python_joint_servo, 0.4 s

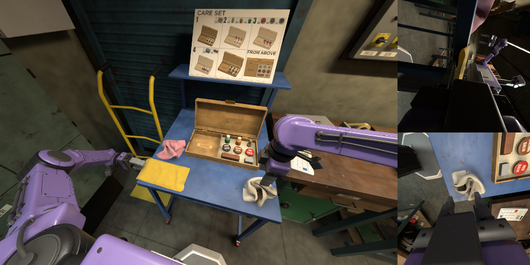R joints 144 36 47 118 -31 -82 -8, 416 -136 982, 0 0 -100, 100 2 0, 50. L joints 84 64 35 60 69 -130 -6, 411 397 820, 2 -100 0, 0 0 100, 35. Torso joints 692. Base. Camera 129 23 1412, 69 20 -69, 27 -96 0
right.servo_j([2.507, 0.623, 0.828, 2.068, -0.540, -1.424, -0.143])
right.gripper.move(0.050)
left.servo_j([1.466, 1.118, 0.602, 1.047, 1.211, -2.264, -0.110])
left.gripper.move(0.035)
torso.move(0.692)
base.move(0.000, 0.000, 0.000)

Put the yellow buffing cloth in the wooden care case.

left.servo_j([1.485, 1.130, 0.599, 1.059, 1.199, -2.259, -0.102])
left.gripper.move(0.019)
